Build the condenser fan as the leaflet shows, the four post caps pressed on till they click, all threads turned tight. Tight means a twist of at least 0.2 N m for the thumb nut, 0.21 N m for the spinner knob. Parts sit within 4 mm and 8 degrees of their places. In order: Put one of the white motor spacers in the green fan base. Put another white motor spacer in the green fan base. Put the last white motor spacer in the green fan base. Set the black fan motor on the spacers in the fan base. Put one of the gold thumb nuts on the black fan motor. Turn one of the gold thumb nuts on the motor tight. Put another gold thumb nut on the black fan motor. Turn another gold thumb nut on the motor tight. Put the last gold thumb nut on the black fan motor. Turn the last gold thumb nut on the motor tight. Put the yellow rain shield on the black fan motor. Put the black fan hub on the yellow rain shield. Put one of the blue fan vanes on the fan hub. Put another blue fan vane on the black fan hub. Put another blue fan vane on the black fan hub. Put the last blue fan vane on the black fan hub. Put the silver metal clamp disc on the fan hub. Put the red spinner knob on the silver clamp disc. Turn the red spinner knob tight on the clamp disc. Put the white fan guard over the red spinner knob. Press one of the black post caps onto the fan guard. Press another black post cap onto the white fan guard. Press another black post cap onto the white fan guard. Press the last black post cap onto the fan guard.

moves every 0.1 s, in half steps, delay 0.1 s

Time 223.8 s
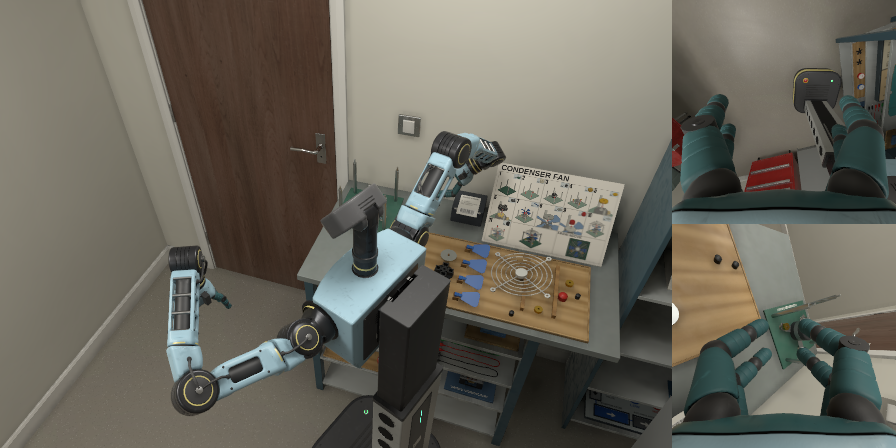C543 R587802610428570498443443559030t519476631i519523631m481523631r481477631e572727570 L401785468500600500565500576112t519566631i519434631m481434631r481566631e411764401

R692474388485532425500
R682472399493522426500e490488494
R669470409498512430500e492494499
R651466417498504436500e493498501
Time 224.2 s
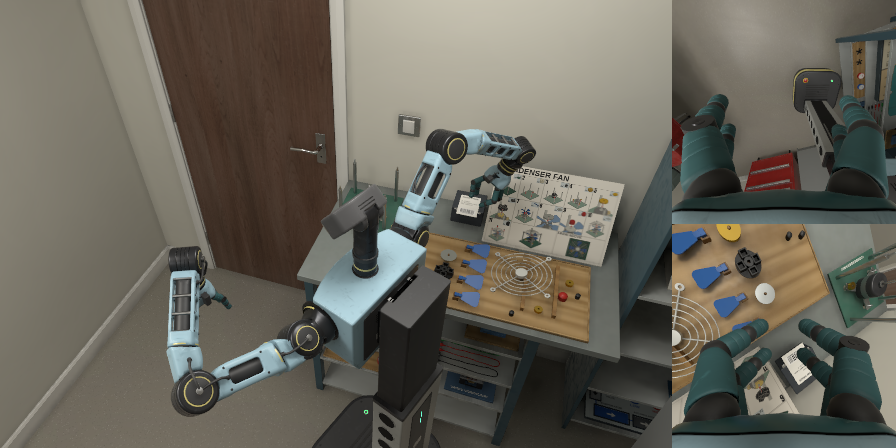C543 R618799593463593502438473574030t519476631i519523631m481523631r481477631e570724568 L401784468500600500565500576112t519566631i519434631m481434631r481566631e411764401

R627464427497500445500e497500501
R603466438495498453500e497500501
R578470452495498464500e497500501
R551480465495498476500
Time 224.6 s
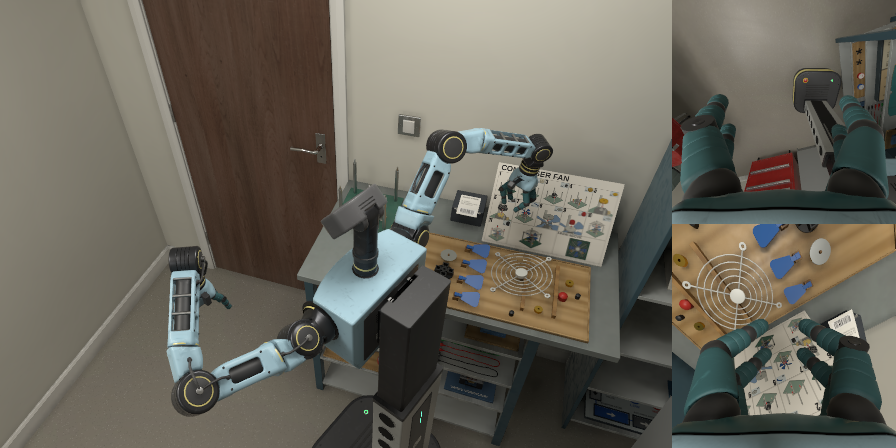C543 R639793582492600502434493575030t519476631i519523631m481523631r481477631e570724568 L401784468500600500565500576112t519566631i519434631m481434631r481566631e411764401

R528488479
hold
R504498495499500497500
hold
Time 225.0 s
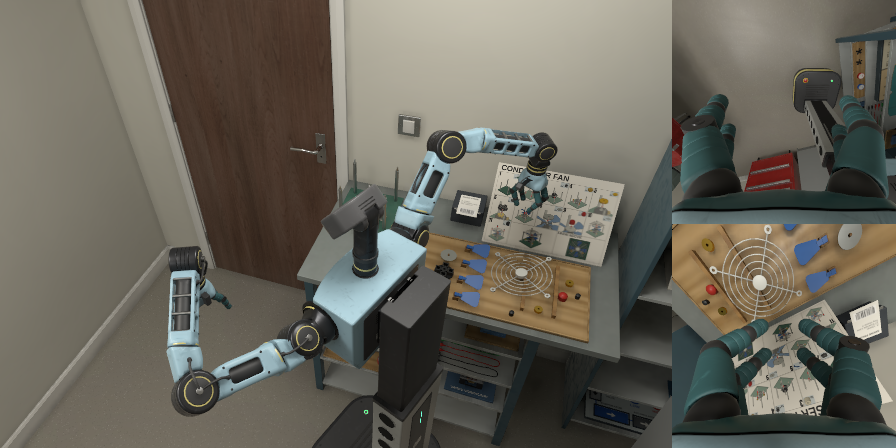C543 R644791579499600500433500574030t519476631i519523631m481523631r481477631e570725568 L401784468500600500565500576112t519566631i519434631m481434631r481566631e411764401

hold
R501514498t500497500i500503500m500503500r500497500e497508512
R501532498e499516523
R502556496501500498500t500498500r500497500e503520525
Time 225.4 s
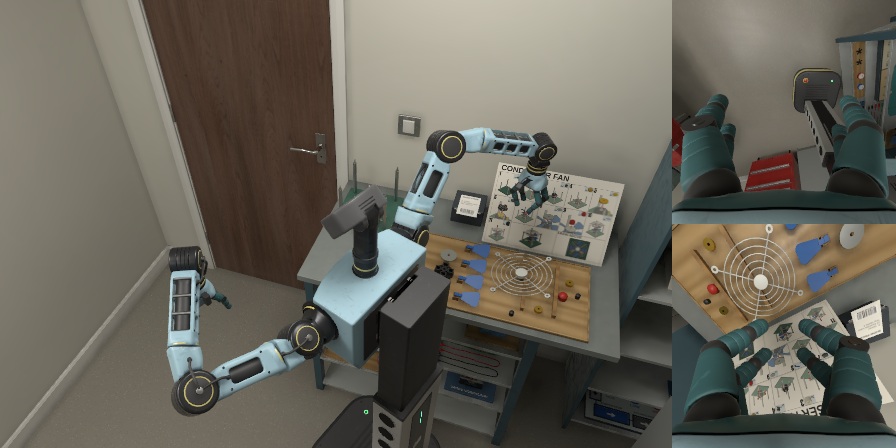C543 R644792579500600500433500574033t519475631i519524631m481524631r481476631e570726569 L401784468500600500565500576112t519566631i519434631m481434631r481566631e411764401

R502570496e507520520
R501570498
R501556498
R499536497
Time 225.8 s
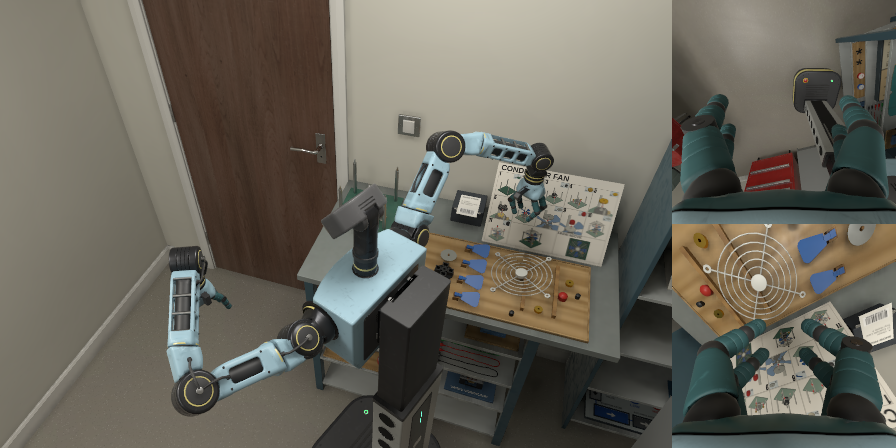C543 R645803579500600500433500574036t519474631i519526631m481526631r481474631e571729572 L401784468500600500565500576112t519566631i519434631m481434631r481566631e411764401

hold
hold
hold
hold
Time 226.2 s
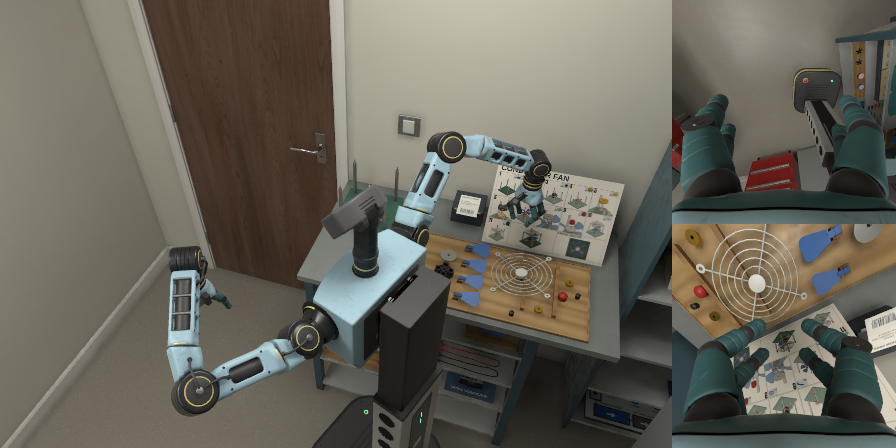C543 R644806579501600500433500574036t519474631i519526631m481526631r481474631e571729572 L401784468500600500565500576112t519566631i519434631m481434631r481566631e411764401

B500500496
B500501484
B500501466
B500501450
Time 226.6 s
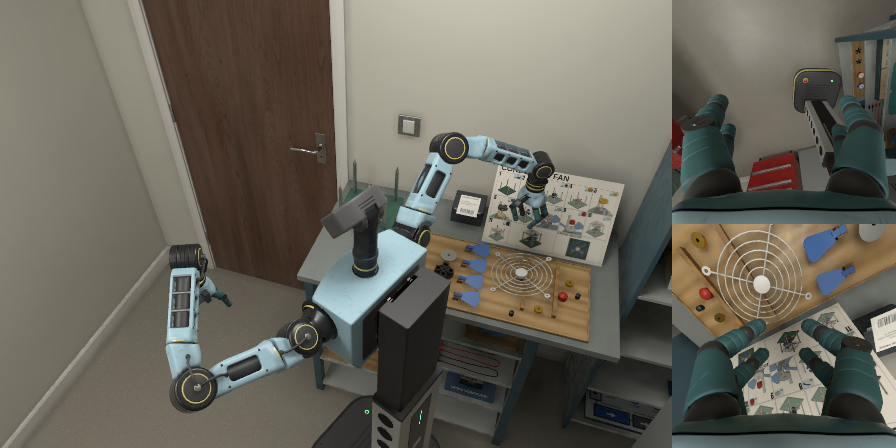C543 R649806572501600500437501577036t519474631i519526631m481526631r481474631e576729569 L401785473500600500568500573112t519566631i519434631m481434631r481566631e408764406

B499502440
B499502435
B500502434
B500502439
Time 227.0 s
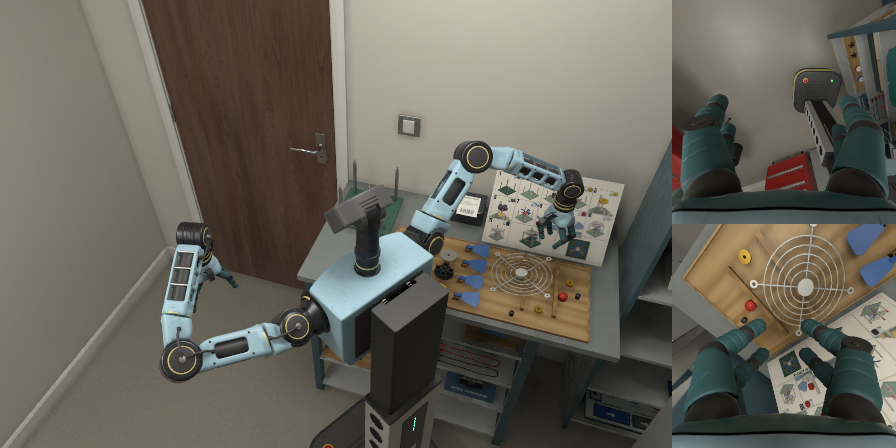C543 R665806545501600500452500588036t519474631i519526631m481526631r481474631e592729556 L402784494500600500581500559112t519566631i519434631m481434631r481566631e397764427

B500502450
B500501466
B500500484
hold
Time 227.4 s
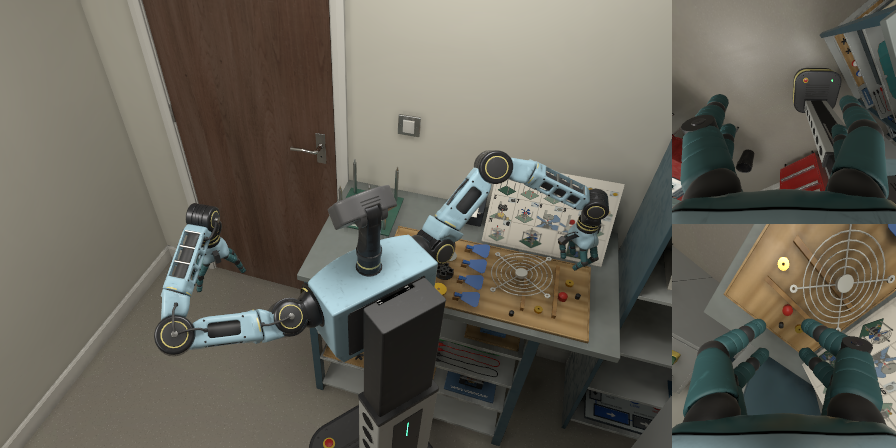C543 R671806529501600500462500592036t519474631i519526631m481526631r481474631e600729547 L405784506500600500587500550112t519566631i519434631m481434631r481566631e392764440

hold
hold
hold
R508518507
R520540519
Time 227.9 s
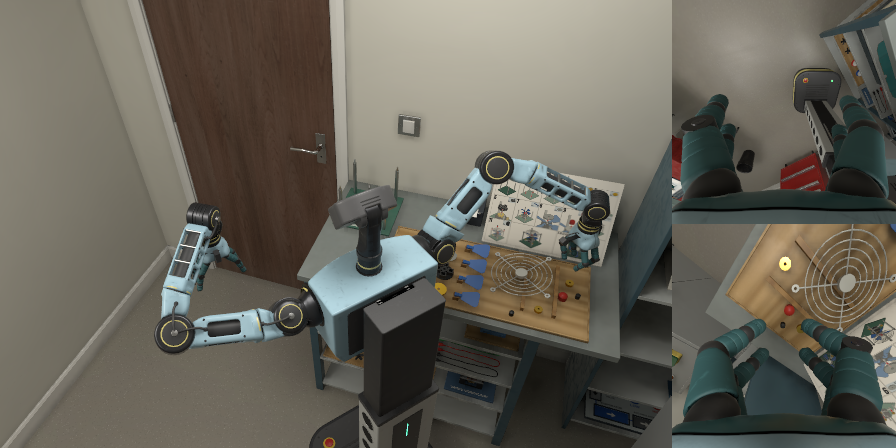C543 R671806529501600500462500592036t519474631i519526631m481526631r481474631e601729547 L405784506500600500587500550112t519566631i519434631m481434631r481566631e392764439

R535574536
R549600550
R557620562
R562630566
